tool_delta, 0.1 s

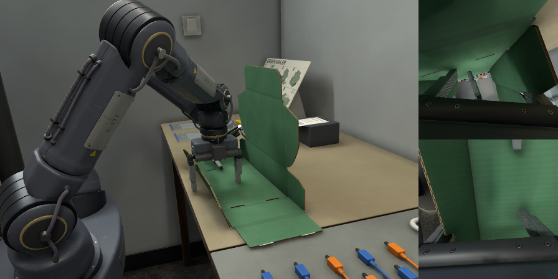R -10 357 783, -3 100 -1, 96 3 28, 109. L 56 334 917, 44 45 -78, 88 -39 27, 110. Base. Camera 1173, -2 29 96, 100 8 0

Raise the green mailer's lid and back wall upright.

R499499508504500499501 L501507501502500502501 B500500500
